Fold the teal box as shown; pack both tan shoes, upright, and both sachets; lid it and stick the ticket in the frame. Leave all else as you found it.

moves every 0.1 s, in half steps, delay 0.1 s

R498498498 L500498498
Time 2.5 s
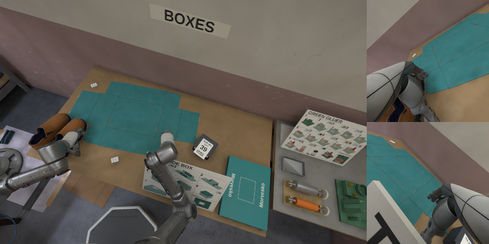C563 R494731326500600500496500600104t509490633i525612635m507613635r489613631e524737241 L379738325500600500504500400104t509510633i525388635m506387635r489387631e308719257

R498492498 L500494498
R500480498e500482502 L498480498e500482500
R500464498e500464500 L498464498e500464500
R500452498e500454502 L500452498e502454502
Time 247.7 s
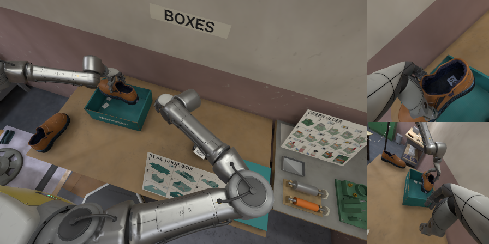C563 R493677347500600500427500568046t513519634i525582636m506582636r488582631e545610257 L421709407493598482461481410079t511495634i525401636m507398635r489399631e333635357

Lt499466496
L495500503502498498500t499466496
Lt499466496
Lt499466496
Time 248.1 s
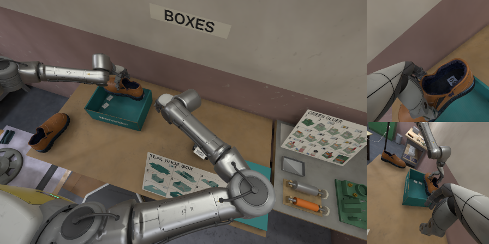C563 R493678347500600500427500568046t513519634i525582636m506582636r488582631e545609257 L426708411495598483470482406079t511495634i525401636m507398635r489399631e339636357

Lt499466496
L503502505t499466496
L503518505t499466496
L501548504t499466496
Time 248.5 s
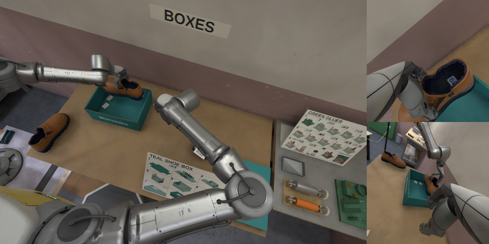C563 R492677346500600500427500568046t513519634i525582636m506582636r488582631e545610257 L426708411495599484470483406079t511495634i525401636m507398635r489399631e340637357

L499570504t499466496
L497576504t499466496e532534490
L496576501t499466496e531536487
L498576502t499466496e537536486
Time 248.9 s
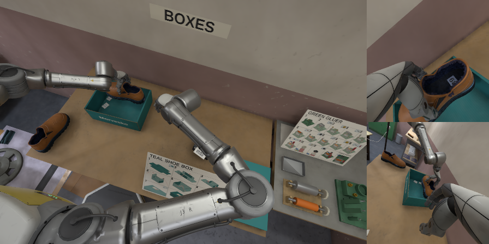C563 R493677347500600500427500568046t513519634i525582636m506582636r488582631e545609257 L426723412495598483470482406079t511495634i525401636m507398635r489399631e344646354

L498576502t499466496
L498576502t499466496
L498566502t499466496
L500548502t499466496r500506501
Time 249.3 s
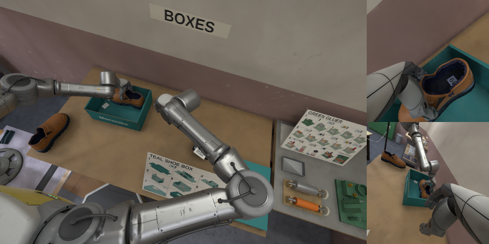C563 R493677346500600500427500568046t513519634i525582636m506582636r488582631e545609257 L426737411495598483470482406079t511495634i525401636m507398635r489399631e348653351

L499534504t499466496
L500528502t499466496
L499520504t499466496r500505500
Lt499466496
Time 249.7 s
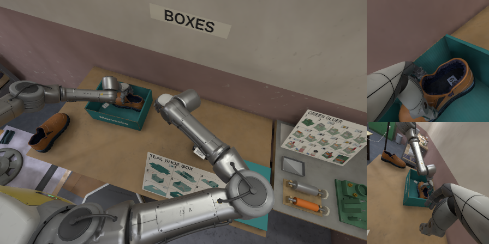C563 R493677347500600500427500568046t513519634i525582636m506582636r488582631e545609257 L426746411495598483470483406079t511495634i525401636m507398635r489399632e351659349

Lt499466496
Lt499466496
Lt499466496
L500504502t499483500i499510501m500506500r500503500
Lt500501500i500501500m500501500r500500501
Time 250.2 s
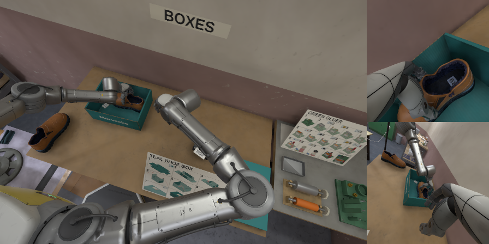C563 R493677346500600500427500568046t513519634i525582636m506582636r488582631e545609257 L426747411495599484470483406079t511495634i525401636m507398635r489399631e352659348

Li500499500m500499500r500499500
hold
Lt500499500i500499500m500498500r500499500
Lt500501500i500499500r500498500
Lt499504500i500495500m500495500r500495500
Lt499507500i500494500m500495500
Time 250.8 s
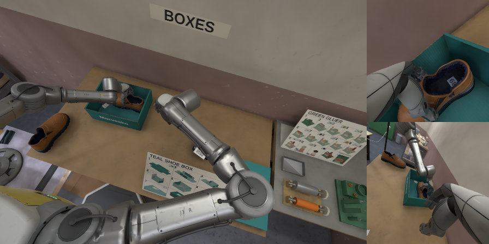C563 R493677346500600500427500568046t513519634i525582636m506582636r488582631e545609257 L426747411495599484470483406084t511498634i525399636m507396636r489397632e352659348

Lt499505500i500496500m500495500r500498500
Lt500502500i499500500m499496499
Li500502500m499496499r500501500
Lt500499500i500501500
hold
Lm500497499
